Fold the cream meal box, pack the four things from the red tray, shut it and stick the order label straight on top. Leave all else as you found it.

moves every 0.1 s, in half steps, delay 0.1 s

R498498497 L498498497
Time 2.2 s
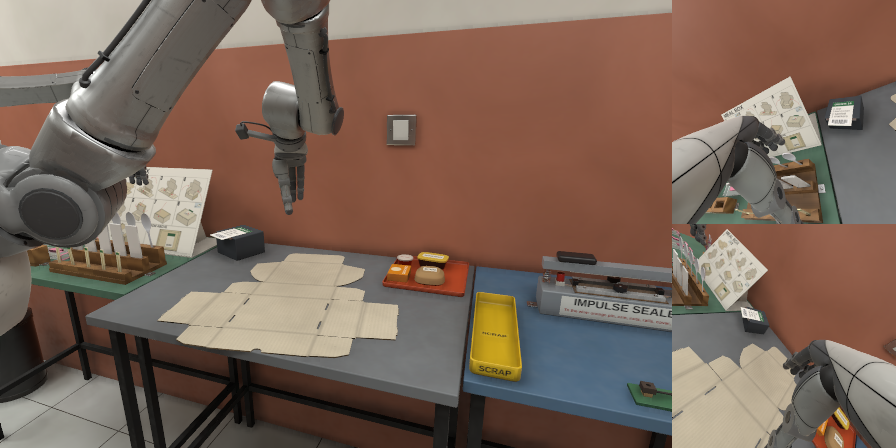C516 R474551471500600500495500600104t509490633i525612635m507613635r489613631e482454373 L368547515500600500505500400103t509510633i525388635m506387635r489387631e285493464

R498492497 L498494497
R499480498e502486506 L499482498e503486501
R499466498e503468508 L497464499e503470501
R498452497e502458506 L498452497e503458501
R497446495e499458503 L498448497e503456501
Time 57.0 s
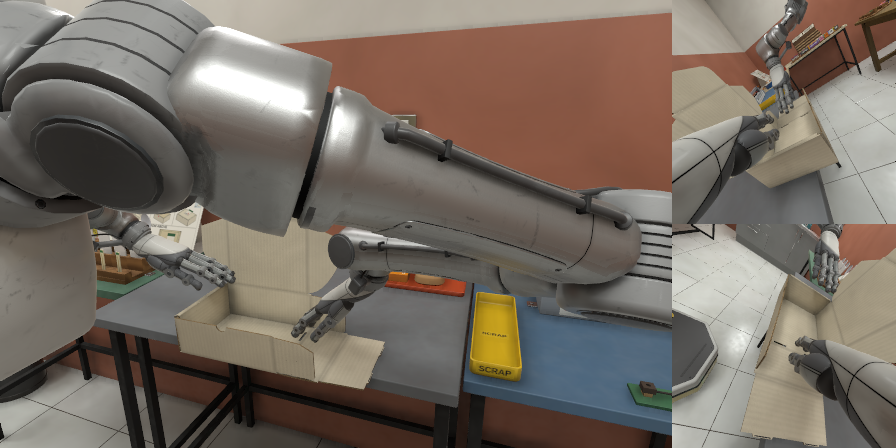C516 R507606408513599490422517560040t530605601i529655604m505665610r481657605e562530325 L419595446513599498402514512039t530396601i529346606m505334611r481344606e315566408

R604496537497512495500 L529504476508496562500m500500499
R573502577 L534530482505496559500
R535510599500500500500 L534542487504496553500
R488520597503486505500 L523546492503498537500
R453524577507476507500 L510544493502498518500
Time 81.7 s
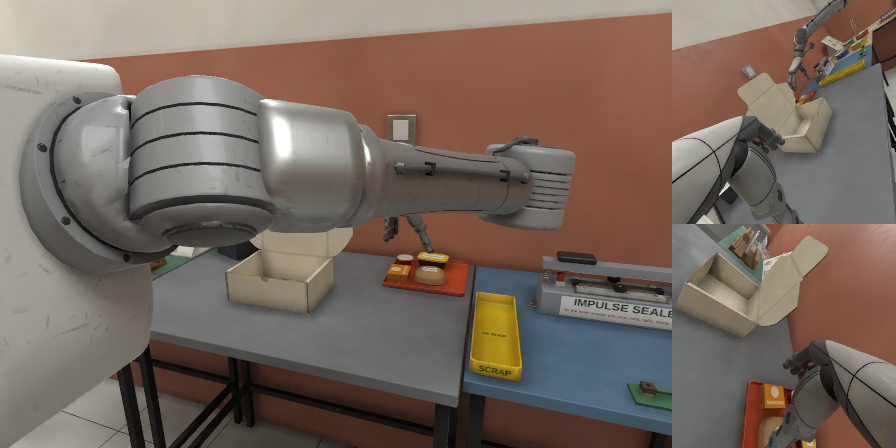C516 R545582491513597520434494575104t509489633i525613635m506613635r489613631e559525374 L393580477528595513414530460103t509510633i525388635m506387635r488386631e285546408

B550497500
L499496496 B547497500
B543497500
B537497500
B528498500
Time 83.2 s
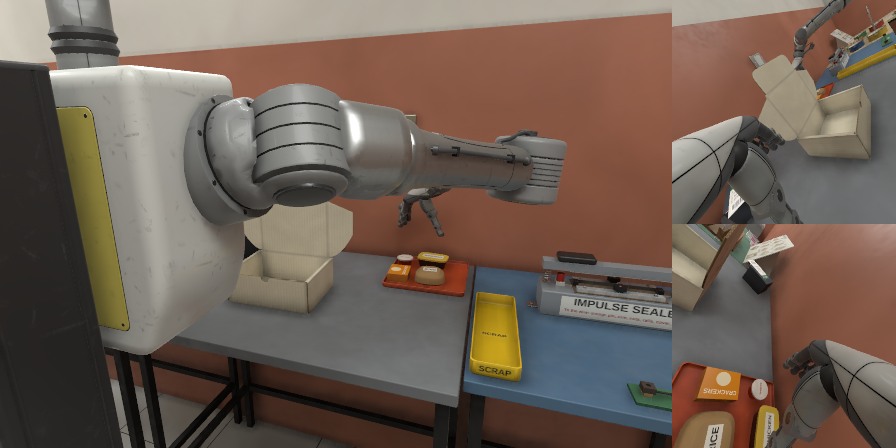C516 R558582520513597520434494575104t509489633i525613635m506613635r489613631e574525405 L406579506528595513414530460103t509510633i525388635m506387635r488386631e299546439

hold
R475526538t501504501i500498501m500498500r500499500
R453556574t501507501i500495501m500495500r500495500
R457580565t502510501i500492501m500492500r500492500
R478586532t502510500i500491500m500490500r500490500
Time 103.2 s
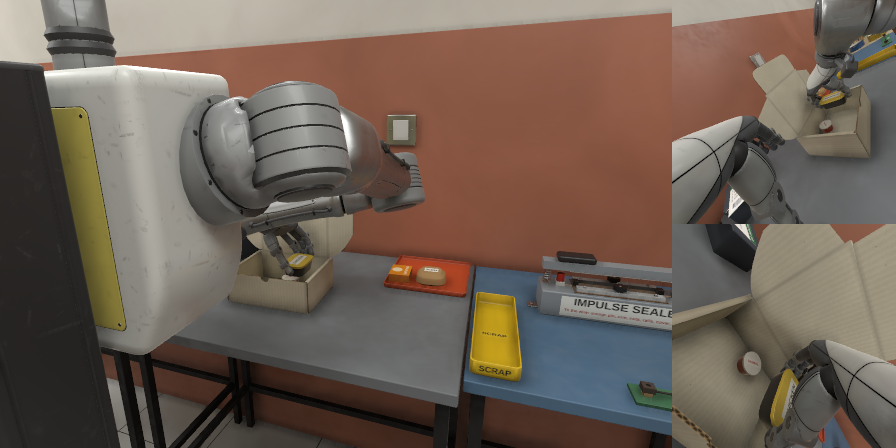C516 R475596486544589489531496595077t511504634i525595635m506598635r489598631e530535443 L405579506528595513414530460103t509510633i525388635m506387635r488386631e299546439

R507558496499500503500t497513500e492504503
R501542497t497513500
R499524498t497513500
Rt497513500
Rt497513500
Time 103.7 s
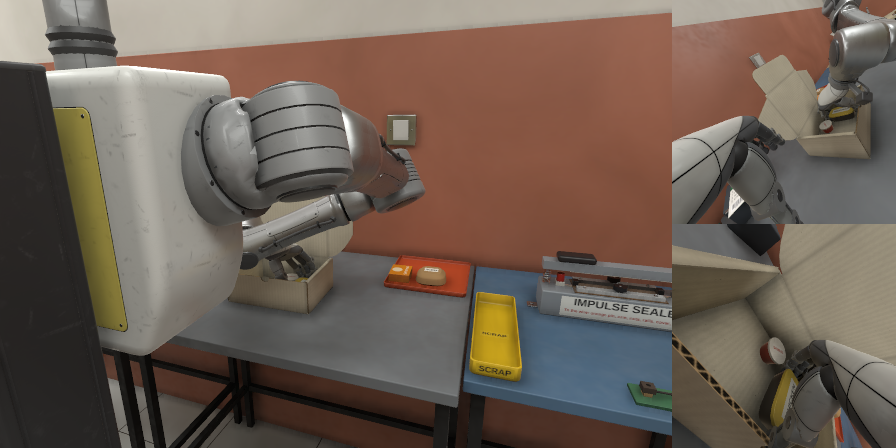C516 R477610486543590489531497595077t511504634i525595635m506598635r489598631e528536443 L406579506528595513414530460103t509510633i525388635m506387635r488386631e299546439

Rt497513500
Rt497513500
Rt497513500
Rt498509500i500496500m500496500r500498500
Rt499502500i500499500m500499500r500499500
Rt500499500i500501500m500501500r500501500
hold
Ri500501500m500501500r500502500
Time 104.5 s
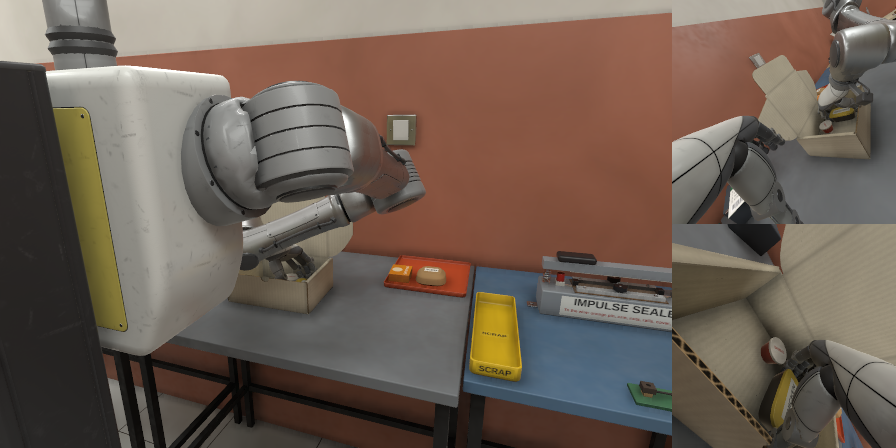C516 R477610486542590489531497595080t511502634i525596635m506599635r489599631e528536443 L406579506528595513414530460103t509510633i525388635m506387635r488386631e299546439

Rt500499500i500501500m500501500
Rt499497500i500504500m500504500r500504500
Rt499493500i500508500m500507500r500506500
Rt499495500m500505500
Rt500498500m500502500r500502500
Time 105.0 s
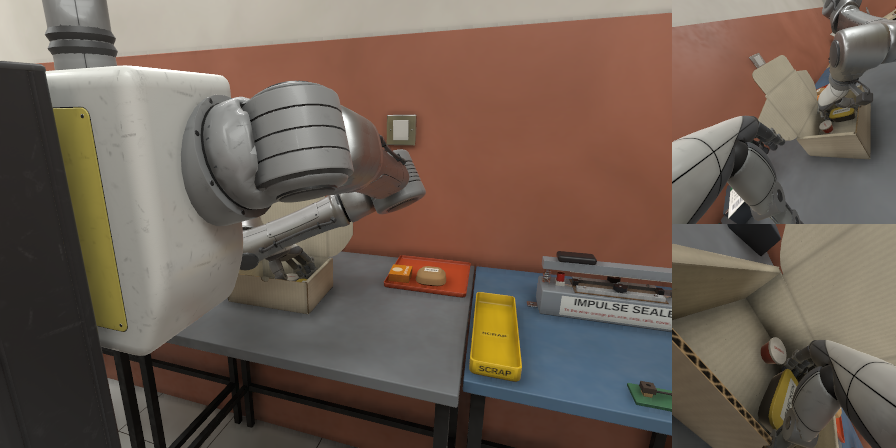C516 R477610486542590489531497595091t510497634i525603636m506605636r489605631e528536443 L406579506528595513414530460103t509510633i525388635m506387635r488386631e299546439

Rt500501500
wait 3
R501488497
R501456497
R501422497e506428516
R502396499e496370527
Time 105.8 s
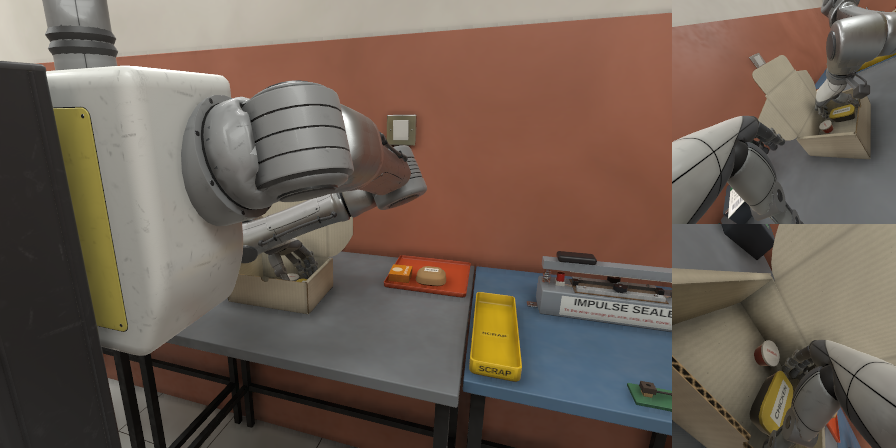C516 R477604486542590489531497595092t510497634i525605635m507606636r489606631e529534443 L406579506528595513414530460103t509510633i525388635m506387635r488386631e299546439

R500398500e483354525
R501440497e487410513
R502480496e494470506
hold
hold
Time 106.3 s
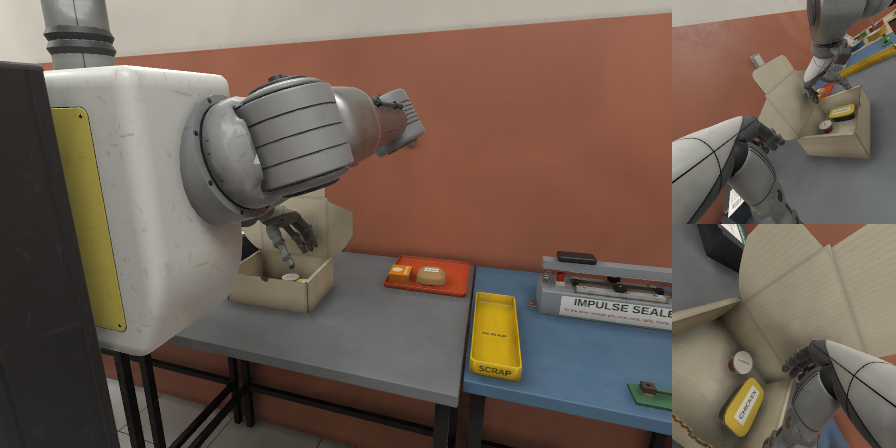C516 R476588486542590489531497595092t510497634i525605635m507606636r489606631e528509447 L406579506528595513414530460103t509510633i525388635m506387635r488386631e299546439

hold
hold
hold
hold
R556492480503500508500t500503500i500498500m500498500r500497500
R609486461505500518500t500501500i500499500m500500499r500496500
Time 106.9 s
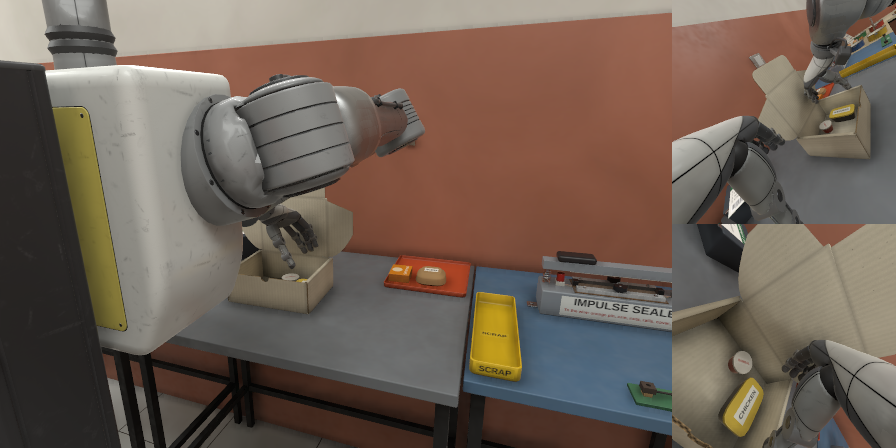C516 R477588485542590489531497595092t510497634i525605635m507606636r489606631e528509447 L406579506528595513414530460103t509510633i525388635m506387635r488386631e299546439

R632484453506500523500t500506501i500497501m500499500e648476404
R631484459506500520500t500501500i500499500m500499500e633476393
R625486479506500520500t500501500e619480383
R623490507506502523500t500505500i500498500m500498500e599486381
R611496544506502523500t500512501i500494501m500496500e568492407
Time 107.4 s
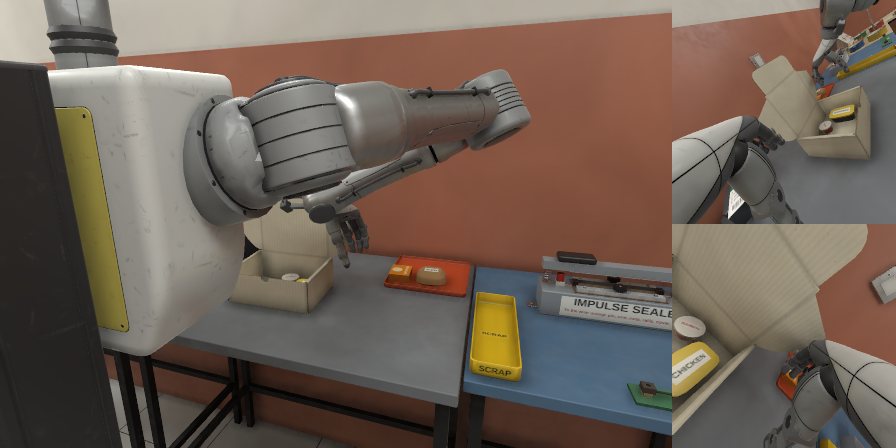C516 R511585478523597494531498595086t510501634i525602636m506604635r489602631e564503422 L406579506528595513414530460103t509510633i525388635m506387635r488386631e299546439

R598502574504500521500t500499500i500499500m500498500e536500445
R587504596505500518500e513506479
R579508601507500517500e502510499
R571518597507500517500e493520514
R562530586507500514500e488534522
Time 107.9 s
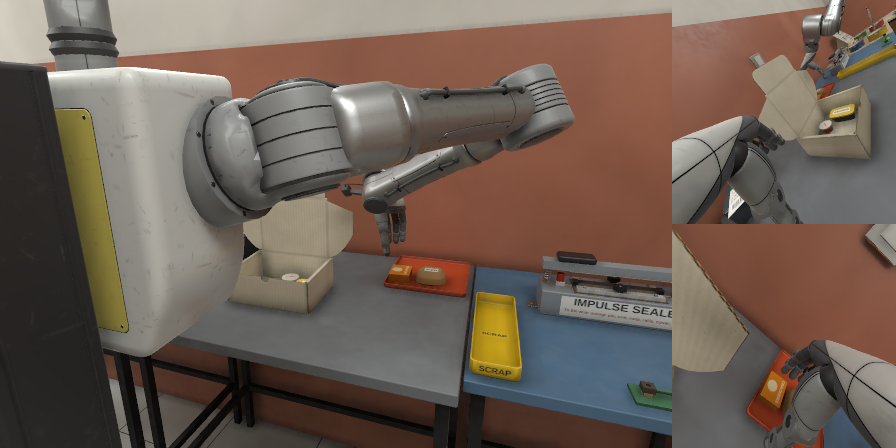C516 R536587501504600497531501595084t510501634i525601636m506601635r489602631e573503408 L406579506528595513414530460103t509510633i525388635m506387635r488386631e299546439

R542554559506500508500e486548526 Le502500503
R520572527e486558522 Le502498503
R506550508503502501500e490540514
Re494520509
R496500498503500501500
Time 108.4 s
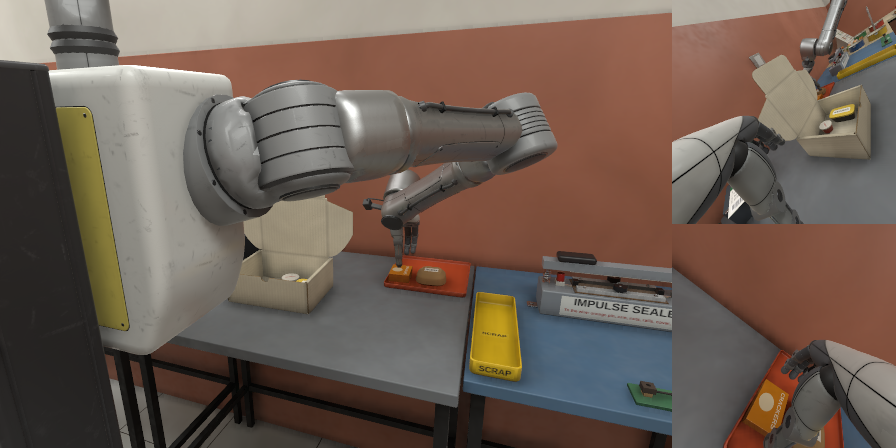C516 R544599512498600499532501595084t510501634i525601636m506601635r489602631e571512412 L406579506527595513414530460103t509510633i525388635m506387635r488386631e299545439

hold
hold
hold
hold
R500498500
hold
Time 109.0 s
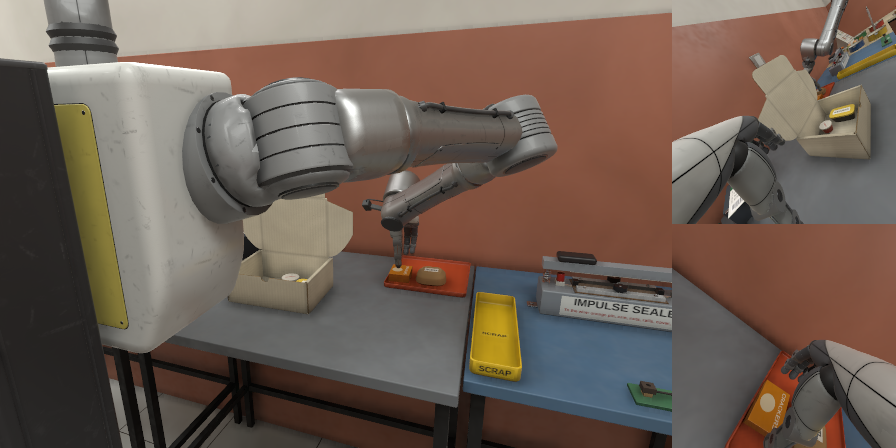C516 R543600512498600500531500595084t510501634i525601636m506601635r489602631e571513412 L406579506528595513414530460103t509510633i525388635m506387635r488386631e299545439

hold
hold
R501512497
R501524497
R501530497
R502528496
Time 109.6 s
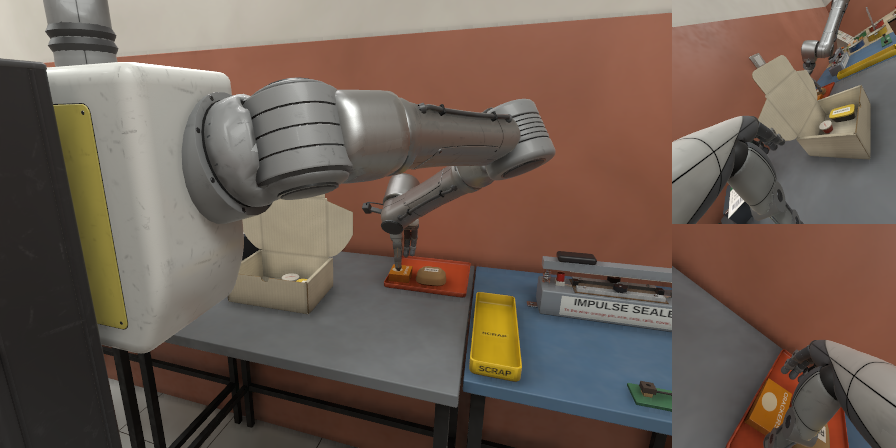C516 R543602512498600500531500595084t510501634i525601636m506601635r489602631e570515413 L406579506528595513414530460103t509510633i525388635m506387635r488386631e299545439

R502516496
hold
hold
hold
hold
R501514497t500502500i500497500m500496500r500496500
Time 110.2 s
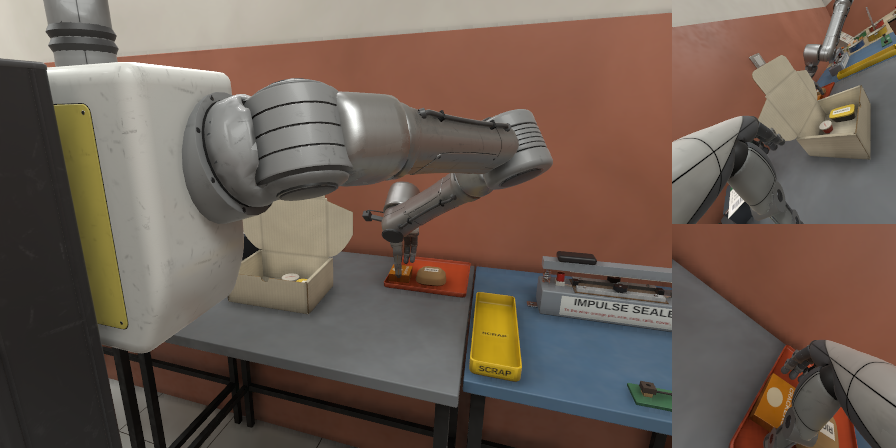C516 R543606512498600500531500595084t510501634i525601636m506601635r489602631e570518413 L406579506528595513414530460103t509510633i525388635m506387635r488386631e299545439

R501528497t501505500i500494500m500493500r500492500
R499520498t501508500i500491500m500490500r500490500
Rt502510500i500490500m500490500r500494500
R501498497t501509500i500496500m500495500r500495500
Rt500499500i500501500m500499500r500495500
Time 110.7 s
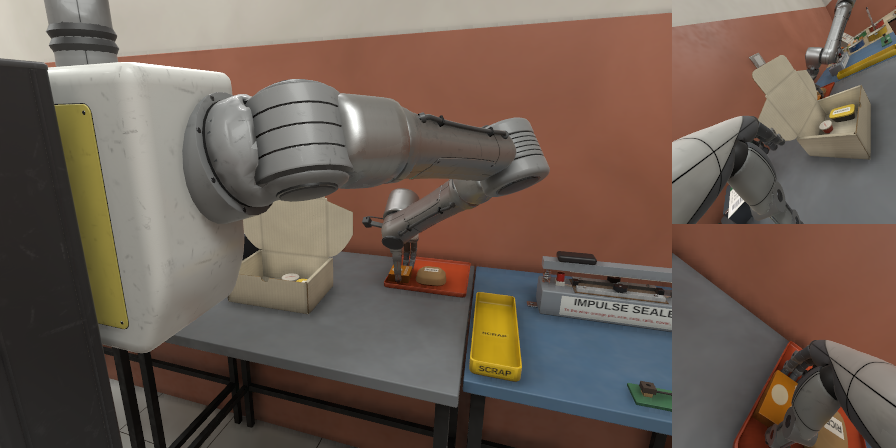C516 R543610512498600500531500595068t512508634i525592636m506592635r489592631e569522413 L406579506528595513414530460103t509510633i525388635m506387635r488386631e299545439

Rt500503500i500499500m500499500
Rt500508500i500496500m500498500r500499500
Rt500512500i499494500m500497500r500498500
Rt500511500
Rt500511499i500494499m500495499
R501494497t500511499
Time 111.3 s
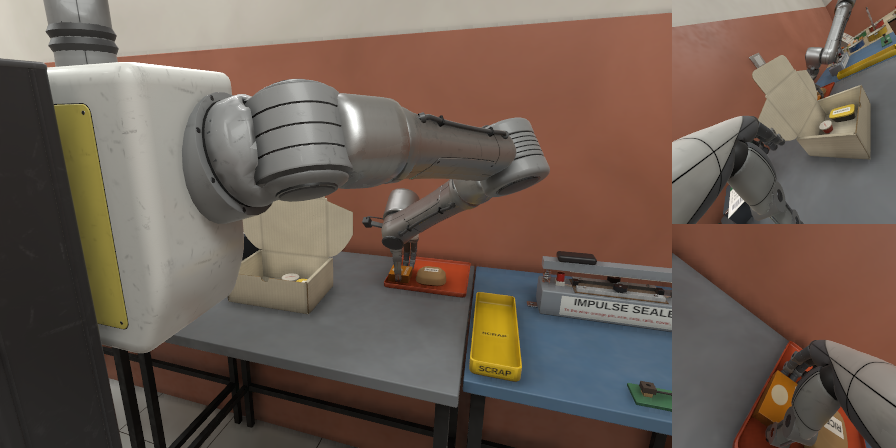C516 R543610512498600500531500595065t512509634i524590636m506591636r489590631e569522413 L406579506528595513414530460103t509510633i525388635m506387635r488386631e299545439

R501474497t500511499
R501450497t500511499e504462502
R501424497t500511499i499495500e506442501
R499412498t500511500
R499442498t500511500
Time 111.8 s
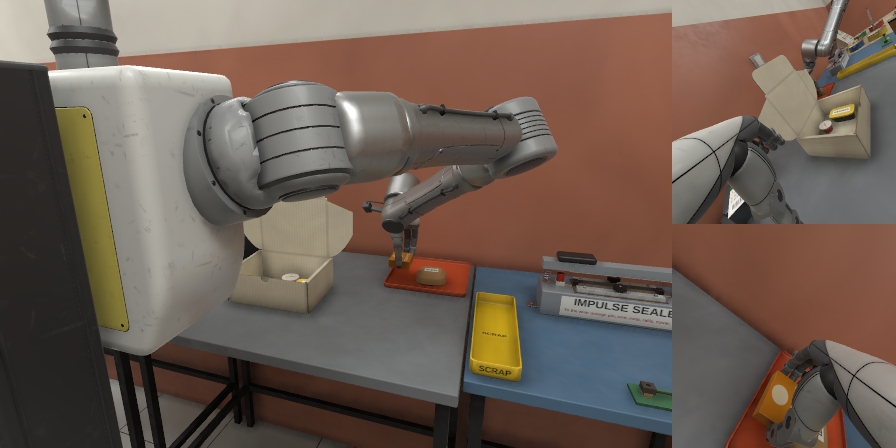C516 R543598512498600501532500595064t512509634i525590635m507590635r489590631e571514412 L406579506528595513414530460103t509510633i525388635m506387635r488386631e299546439

R501480497t500511500
Rt500511500
Rt500511500
R494496492t500511499
R470486455t500511499
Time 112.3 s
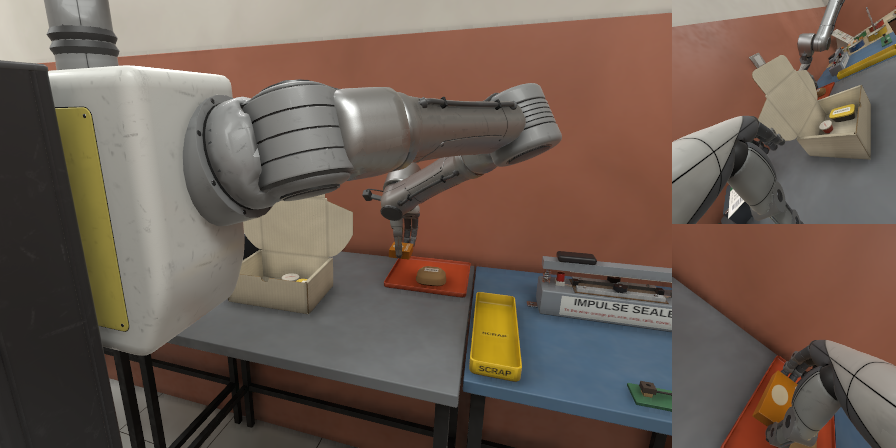C516 R543593512498600500532500595064t512509634i525590635m506590635r489590631e572509411 L406579506528595513414530460103t509510633i525388635m506387635r488386631e299546439

R442478416t500511499e522488464
R431472399t499511500e522484461
R429472396t499511500e517484467
R425474401t499511500e510486479
R420478409t499511499
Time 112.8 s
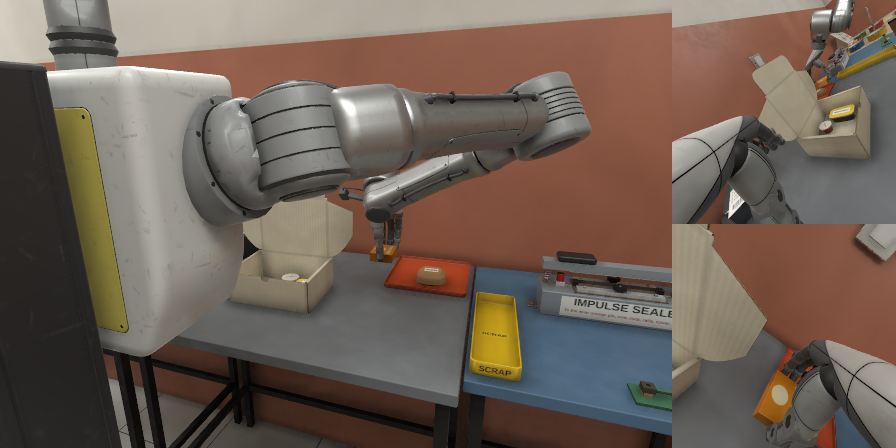C516 R527587489498600501532499595064t512509634i525590635m506590635r489590631e577506402 L406579506528595513414530460103t509510633i525388635m506387635r488386631e299545439

R406482435t499511499
R392488464t499511499e468512560
R385496497t499511500e446514589
R385500521t499511500e432516600
R388502534t499511500i500495500e422516600
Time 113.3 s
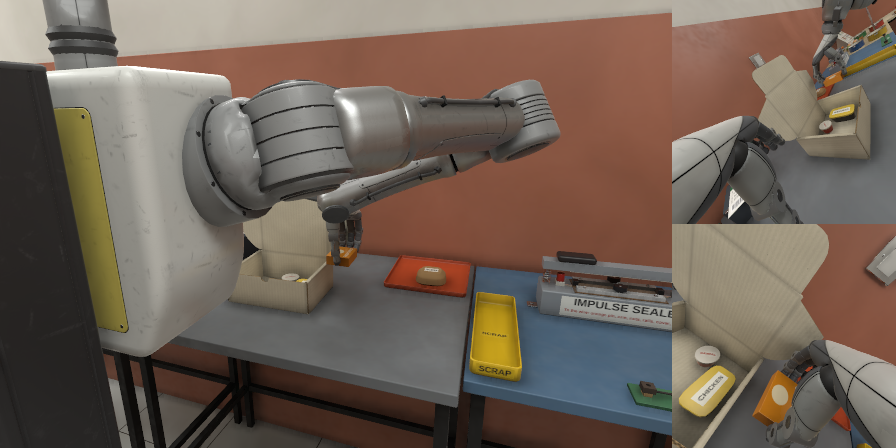C516 R500584479498600501532500595064t512509634i525590635m506590635r489590631e571508412 L406579506527595513414530460103t509510633i525388635m506387635r488386631e299546439

R393506535t499511499e418518590
R412522527t499511499
R437542518t499511499
R474562505t499511500
R506572494t499511500r500497500e498548497
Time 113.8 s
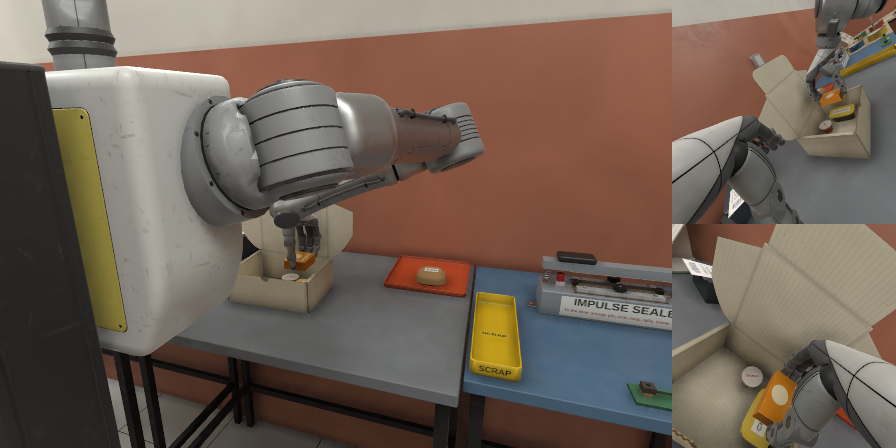C516 R476591487498600500532501595064t512509634i525590635m506590635r489590631e552515433 L406579506528595513414530460103t509510633i525388635m506387635r488386631e299546439

R513560491t499511500
R508540494t499511499
R502520496t499511499
Rt499511499
Rt499511500
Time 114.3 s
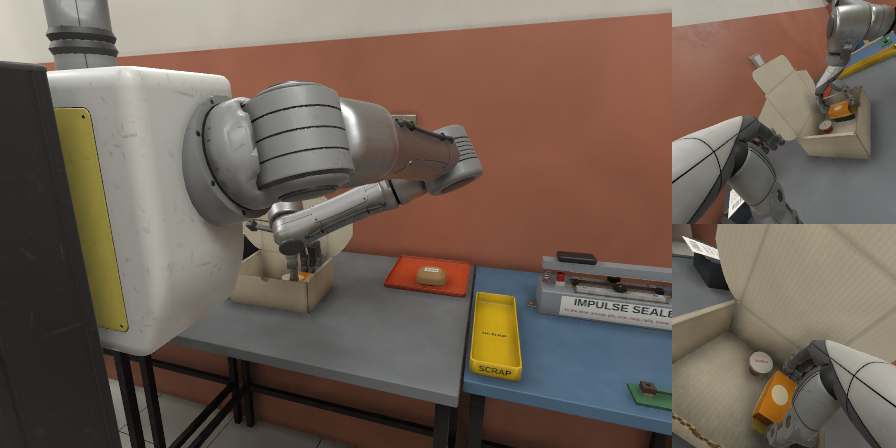C516 R478603486498600500531500595064t512509634i525590635m506590635r489589631e551525432 L406579506528595513414530460103t509510633i525388635m506387635r488386631e299546439

Rt498511500
Rt498511500
Rt498512499
Rt498512499
Rt498512499
Rt498511499
Rt498511499
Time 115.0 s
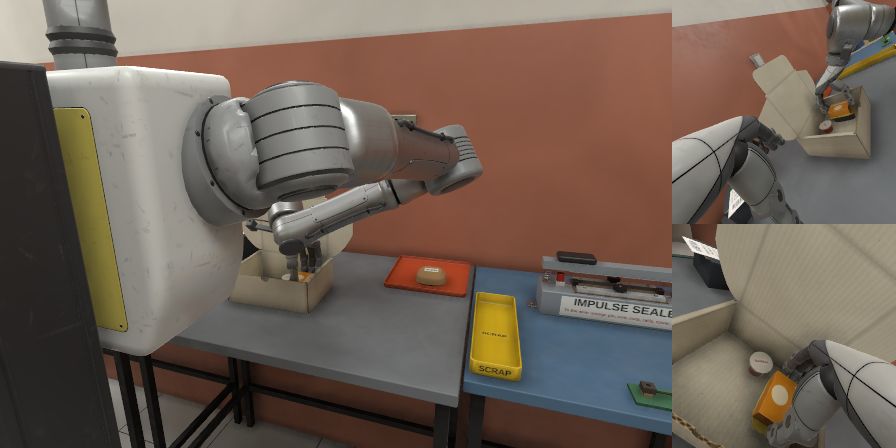C516 R478603486498600500531500595064t512509634i525590635m506590635r489589631e551525432 L406579506528595513414530460103t509510633i525388635m506387635r488386631e299546439

Rt498511499
Rt498511500
Rt499506500i500497500m500498500r500499500
Rt500501500i500500501m500499500r500500501
Rt500499500i500501500m500501500r500501500
Rm500501500
Ri500501500m500501500r500501499
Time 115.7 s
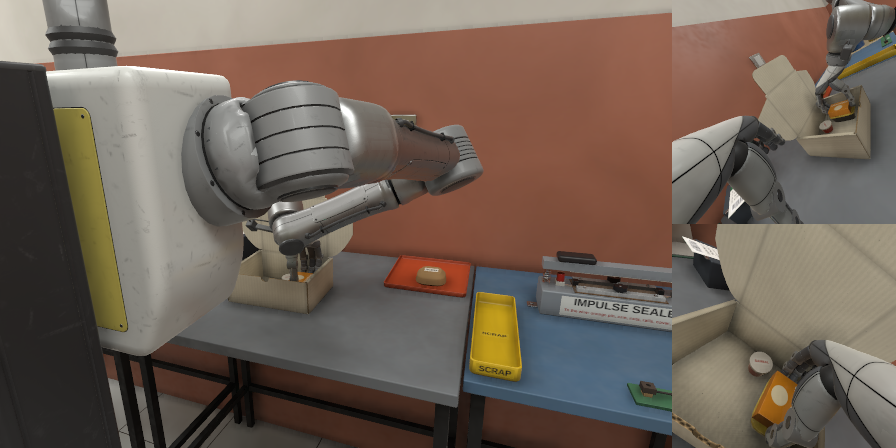C516 R478603486498600500531500595068t511507634i525591636m507591635r489590632e551525432 L406579506528595513414530460103t509510633i525388635m506387635r488386631e299546439

Rt500499500i500502500m500502500r500502500
Rt499496500i500505500m500505500r500505500
Ri500505500m500505500r500506500
Rt500498500i500504500m500504500r500505500
Rt500501500
